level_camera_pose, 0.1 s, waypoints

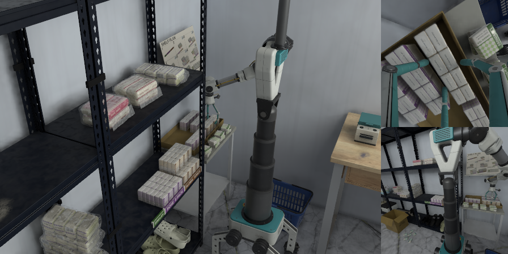R 124 1382 2549, 0 100 0, 6 0 -100, 88, tips 0 -51 199, 44 25 199, -43 25 199. Base. Camera 2117, 0 49 87, 100 0 0
R531846887500600500506500400088t500500500i500500500m500500500 B500500500

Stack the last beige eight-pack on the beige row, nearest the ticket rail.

R531845887501600500506500400056t500514500i485491500m512493500
